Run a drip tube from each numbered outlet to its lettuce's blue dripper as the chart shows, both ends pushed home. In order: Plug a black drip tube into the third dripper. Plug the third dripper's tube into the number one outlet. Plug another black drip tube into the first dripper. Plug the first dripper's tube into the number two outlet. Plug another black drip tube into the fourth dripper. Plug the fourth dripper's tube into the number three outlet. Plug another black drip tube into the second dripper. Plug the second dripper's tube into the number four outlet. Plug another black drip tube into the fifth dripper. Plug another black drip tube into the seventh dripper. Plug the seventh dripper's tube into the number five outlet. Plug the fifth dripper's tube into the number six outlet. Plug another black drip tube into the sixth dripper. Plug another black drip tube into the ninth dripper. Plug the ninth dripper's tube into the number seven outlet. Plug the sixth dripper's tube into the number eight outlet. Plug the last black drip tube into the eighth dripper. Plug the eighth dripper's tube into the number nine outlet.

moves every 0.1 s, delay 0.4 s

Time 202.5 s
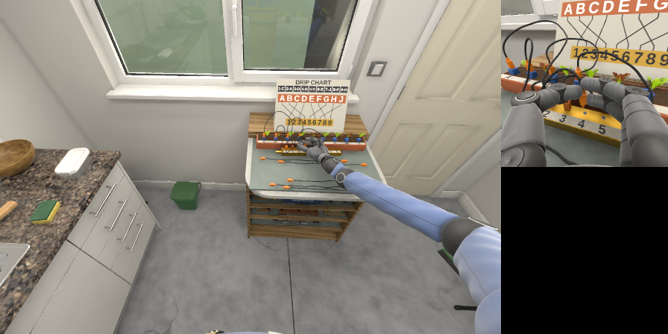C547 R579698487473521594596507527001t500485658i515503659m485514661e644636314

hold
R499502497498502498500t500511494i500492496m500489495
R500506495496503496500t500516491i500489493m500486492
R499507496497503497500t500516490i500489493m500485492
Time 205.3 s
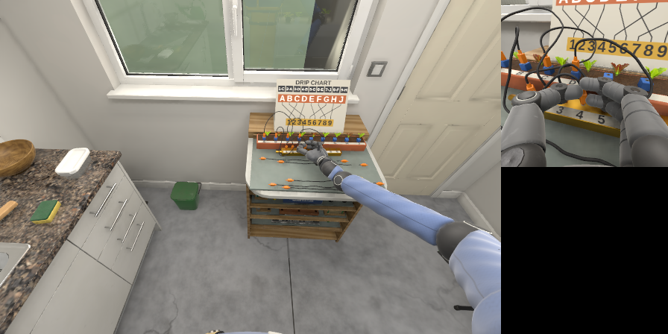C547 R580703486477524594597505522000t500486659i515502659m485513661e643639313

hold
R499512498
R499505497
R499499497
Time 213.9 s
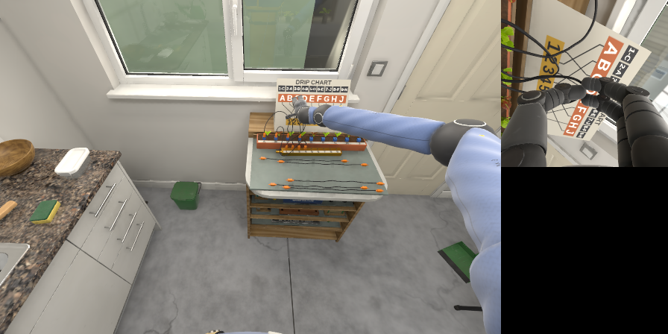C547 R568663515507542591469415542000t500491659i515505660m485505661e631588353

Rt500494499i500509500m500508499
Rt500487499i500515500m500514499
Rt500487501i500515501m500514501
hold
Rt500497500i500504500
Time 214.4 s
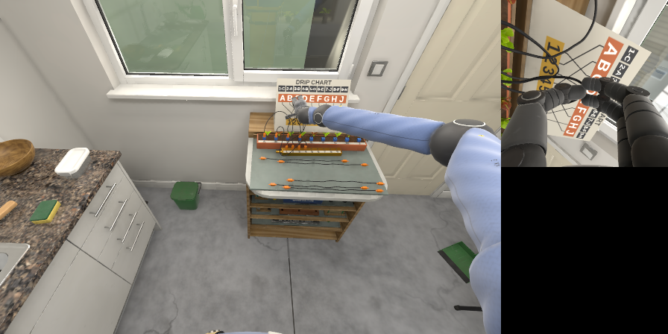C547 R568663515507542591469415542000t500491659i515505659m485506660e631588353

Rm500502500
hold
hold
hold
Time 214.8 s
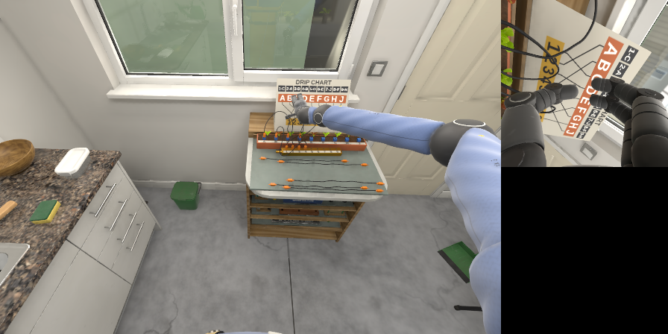C547 R568663515507542591469414542020t500478659i515520660m485520660e631588353

hold
hold
R498496496
R498495491
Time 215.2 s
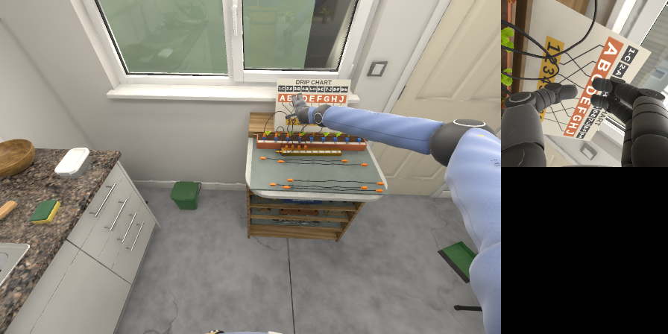C547 R568663515507542591469414542021t500477658i515521660m485521660e631588353

R500491483
R502488475
R507487467498500500500e524492486
R514490462496500499500e529489482
R525496460493499499500e533491477
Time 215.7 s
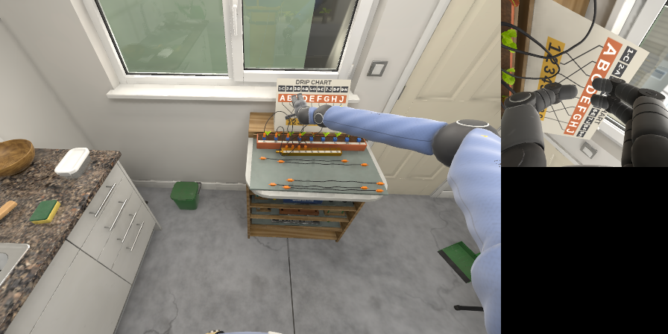C547 R568662512507542591469415542021t500477658i515521660m485521660e632587352

R534505459490499499500e534493474
R543511460487500499500e531495474
R546515462485500499500e527494476
R548516462484500499500e524492478
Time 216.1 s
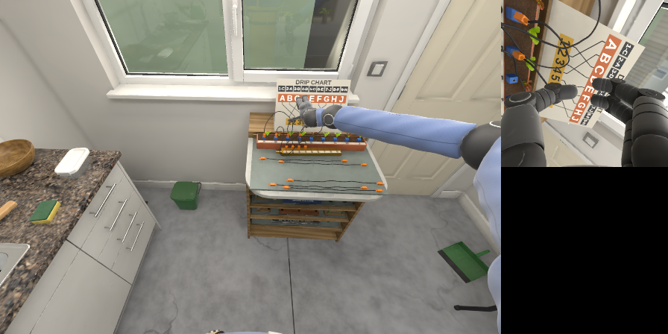C547 R573658498507545589469416545021t500477658i515521660m485521660e643584346

R548516461483501500500e521491480
R547516461482503501500e517493483
R548517462482504502500e514491486
R548517462481505502500
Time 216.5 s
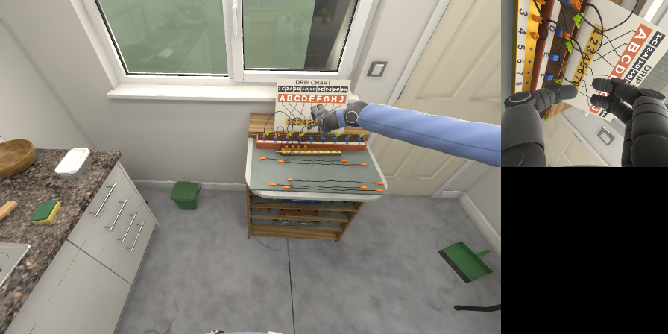C547 R591664482507561579467426559021t500477658i515521660m485521660e658581334

R549516462481506503500
R548516462481507504500
R549517462481507504500e506496493
R548517462481508505500e503496497
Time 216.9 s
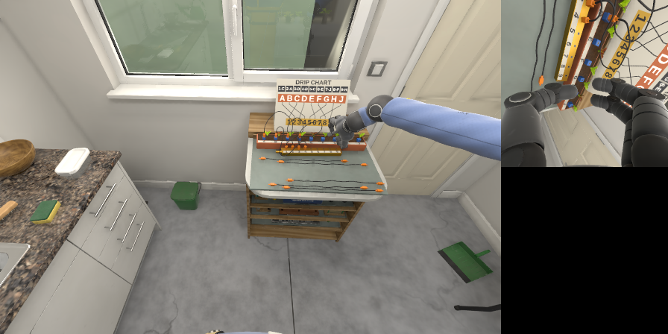C547 R612672465509578562472442576021t500477658i515521660m485521660e667576326

R549517462482510505500e501499499
R548517462482511505500e499501501
R548517462482511506500e497503504
R544515465483511506500e494504508
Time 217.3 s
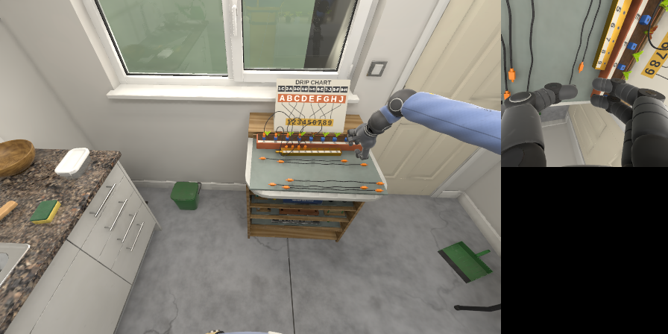C547 R633680449508592539482463591021t500477658i515521660m485521660e671574320

R538513469485510505500
R527508478489508503500
R517505485493505502500
R507501492
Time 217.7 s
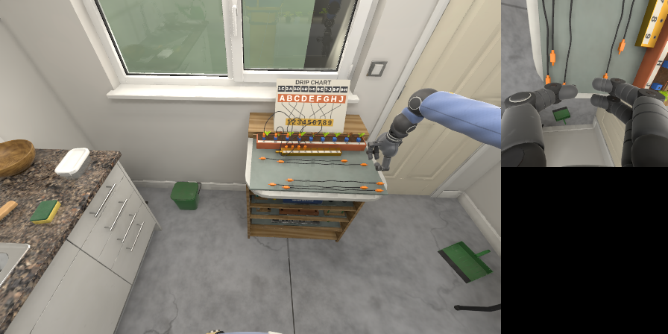C547 R654688433504599514499486599021t500477658i515521660m485521660e673573318

R501499496498501500500
R499498499
hold
R499500499
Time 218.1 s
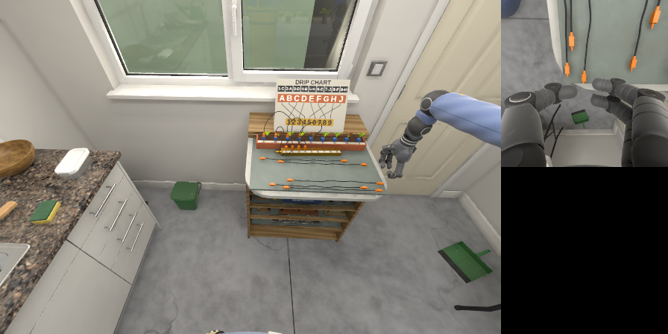C547 R664692424499600501510499600021t500477658i515521660m485521660e672574319

R498506499
R497515500
R496527500
R495536501501501499500
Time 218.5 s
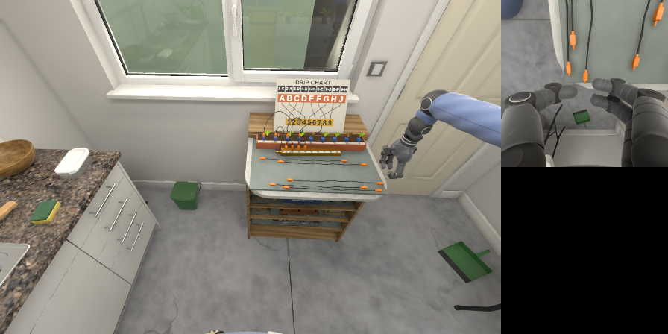C547 R664692424499600500510501599021t500477658i515521660m485521660e671575320

R495536501
R497530500
R499521500
R499514501e490507509
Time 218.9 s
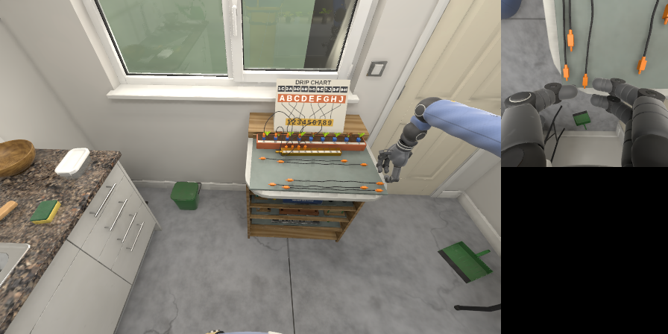C547 R664701424500600499510501599021t500477658i515521660m485521660e669578322

R499507505501497500500e489504512
R499502509500494500500
R499502510500494499500
R499502508501494499500
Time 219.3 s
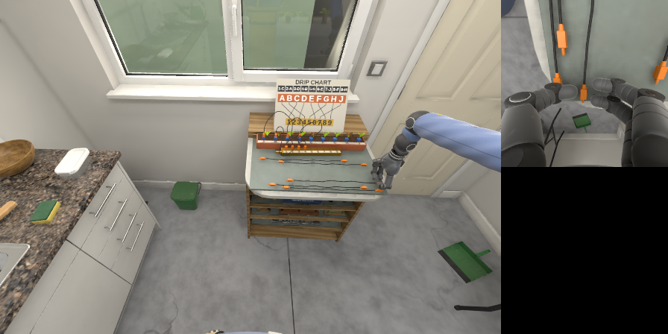C547 R663714425500600500511500599021t500477658i515521660m485521660e665585324

R500501503501496500500
Rt500500501
hold
hold
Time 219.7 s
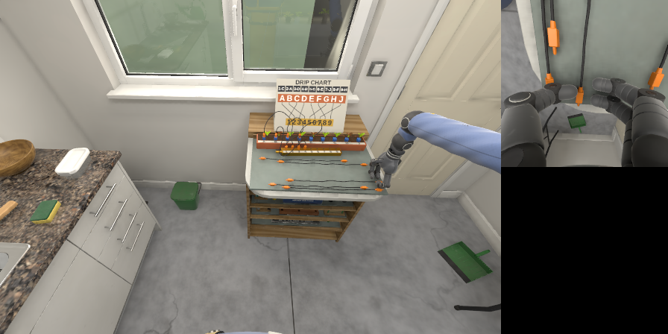C547 R663715429500600499503501600021t500477658i515521660m485521660e661586329

hold
hold
Rt500505500i500495500m500495500
hold
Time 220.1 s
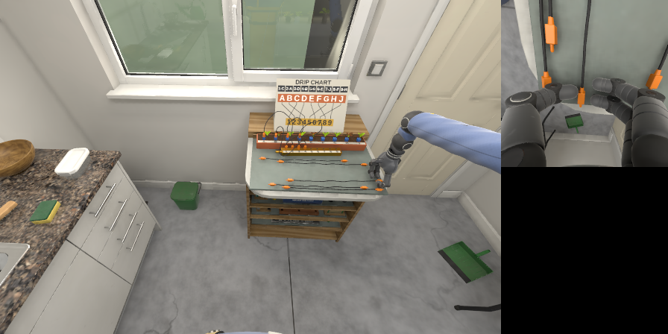C547 R663716430500600500501500600020t500478659i515521660m485521660e661586329

Ri500495500m500495500
Rt500503500i500495500m500495500
Rt500503500i500495500m500495500
Rt500500499i500495500m500495500
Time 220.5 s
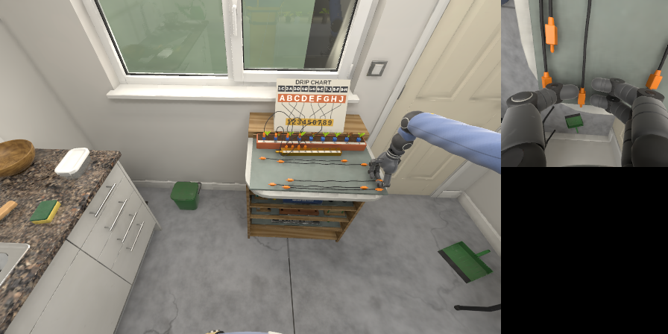C547 R663716430500600500501500600016t500481659i515519660m485519660e661586329

Rt500498499i500495500m500500499
Ri500495500
Rt500499500i500495500
Ri500495500
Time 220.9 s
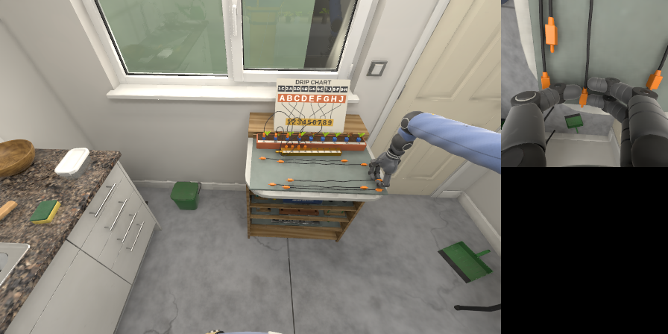C547 R663716430500600500501500600007t500484659i515513660m485514661e661586329

Ri500495500
Rt500504499i500499499m500498499
Rt500506498i500498498m500496499
Rt500506498
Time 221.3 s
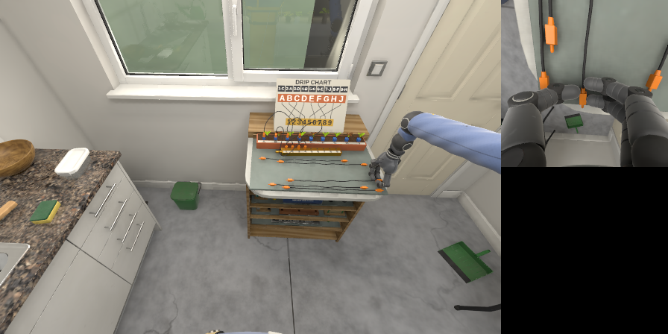C547 R663716430500600500501500600007t500482658i515507660m485515660e661586329

Ri500497498m500495498
Rt500505498
hold
hold
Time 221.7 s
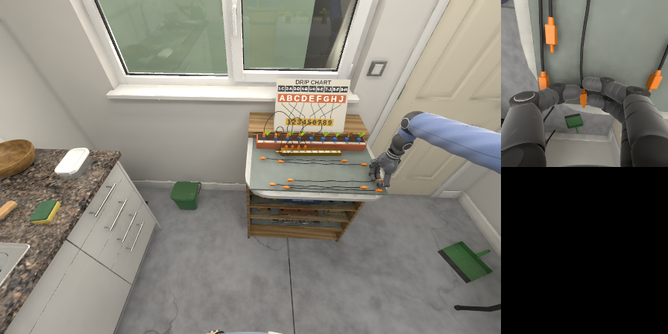C547 R663716430500600500501500600004t500484658i515506660m485514660e661586329

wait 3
R499495499
R499492499
R499487499
R498483498
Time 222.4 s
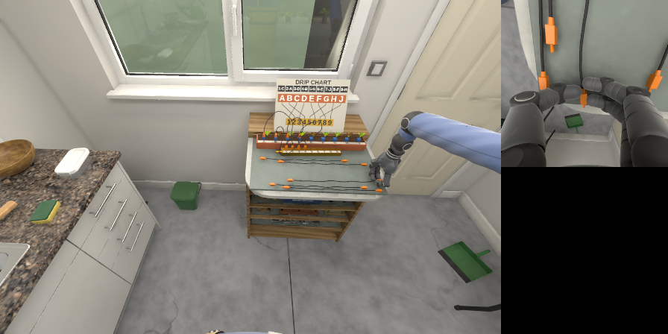C547 R663716430500600500501500600003t500484658i515506660m485514660e661586329

R499483498
R499486498
hold
hold
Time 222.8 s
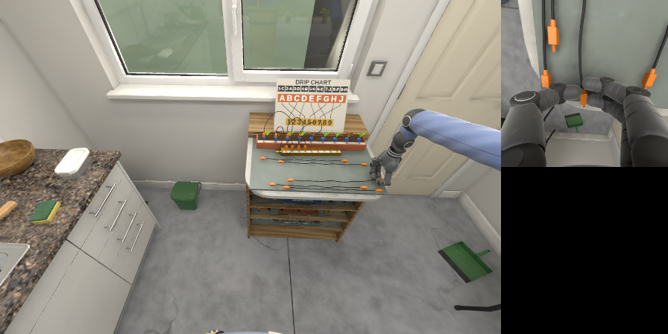C547 R663712430500600500501500600003t500484658i515506660m485514660e662585328

hold
hold
R495495502502502502500
R491492506505505504500
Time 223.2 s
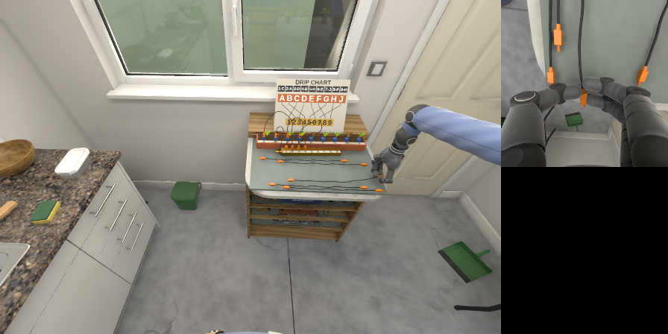C547 R663708430500600500501500600003t500484658i515506660m485514660e663582327

R486488511509509508500
R480483516512513512500
R475480521515516516500i500496498m500495498
R471478525518519518500t500506497m500494498
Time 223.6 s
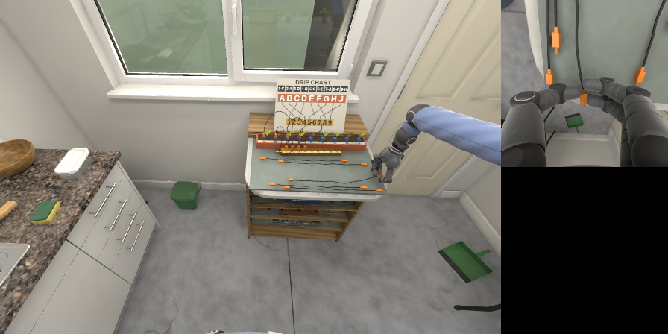C547 R662708430498600502503498600003t500484658i515506660m485514660e664582327

R470477526519520520500t500507496i500495497m500493497
R469476526519520520500t500508496i500494497m500492497e516518465
R468477526520520520500t500509495i500493496m500491496e513520468
R467479525520520520500t500510495i500493496e510523469
